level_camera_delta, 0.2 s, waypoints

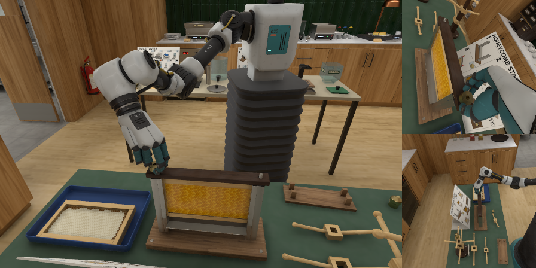R -121 347 453, -1 100 1, 68 1 -73, 25, tips 15 27 125, 24 66 125, 6 67 126, -10 40 66, -22 39 59. Base. Camera 599, -1 50 87, 100 2 0

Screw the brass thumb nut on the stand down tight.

R500500500499501499484t501516495i499493498m499492497r500500497l501500497 B500500500
